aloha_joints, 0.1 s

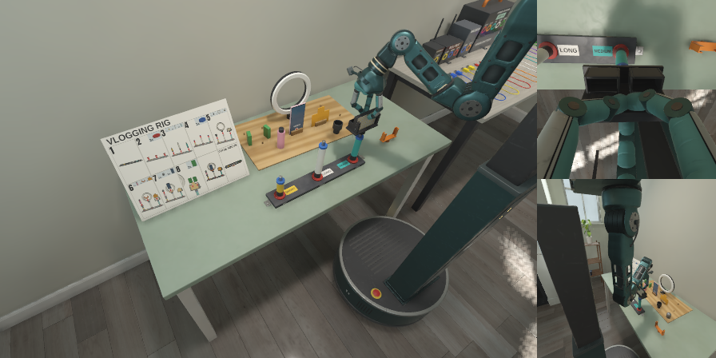R joints -26 -6 128 21 -94 151, 310 150 242, -7 -7 -99, -46 -88 10, 6, tips 0 -5 148, 6 3 149, -19 11 152. Torso joints 838. Base. Camera -229 865 846, 56 -34 -76, -51 -86 0
[-0.451, -0.111, 2.238, 0.369, -1.633, 2.630, 0.04, 0.000, -0.005, 0.148, 0.006, 0.003, 0.149, -0.019, 0.011, 0.152, 0.838, 0.000, 0.000, 0.000]

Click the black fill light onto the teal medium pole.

[-0.450, -0.121, 2.213, 0.369, -1.598, 2.616, 0.30, 0.000, 0.024, 0.123, -0.031, -0.018, 0.105, 0.028, -0.016, 0.105, 0.839, 0.000, 0.000, 0.000]
